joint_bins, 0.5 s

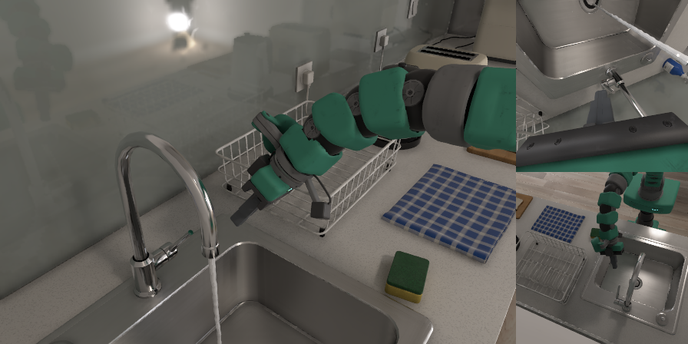R joints -10 12 15 14 5 18 -23, 760 -11 172, 52 35 -78, -17 94 30, 0. Torso joints 270. Camera 385 396 611, 54 -65 -53, -78 -63 -1

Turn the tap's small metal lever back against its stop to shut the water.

108 140 131 121 146 123 121 0 128
